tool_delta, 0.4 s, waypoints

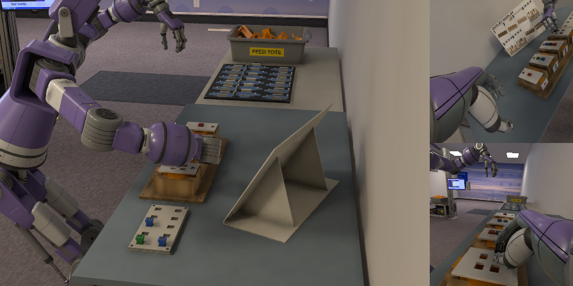R -91 735 1611, -45 77 45, 29 -35 89, 11, tips 14 34 124, 23 60 125, 6 60 124, -10 43 56. L -165 526 2179, 0 100 0, -81 0 59, 48, tips 15 -15 125, 24 -78 125, 6 -79 125, -10 -40 67. Base. Camera 843, 0 39 92, 100 0 0

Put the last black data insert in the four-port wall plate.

R499500504509489502489t501509497i499495498m499497499r500499500 L500499500500500500501t500500500i500500500r500500500 B501500500
